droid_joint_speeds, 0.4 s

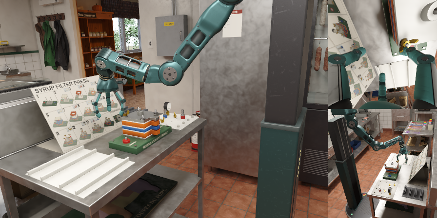R joints -23 32 79 -34 -91 -121, 557 148 133, 0 2 -100, -74 68 2, 89, tips 0 -53 152, 46 26 152, -46 26 152. Torso joints 831. Base. Camera -228 903 435, 53 -80 -27, -84 -54 -4

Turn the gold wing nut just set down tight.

[0.02, 0.00, 0.00, -0.02, -0.04, 0.05, 0.42, 0.000, 0.000, 0.000, 0.000, 0.000, 0.000, 0.000, 0.000, 0.000, 0.000, 0.001, 0.000, -0.001]
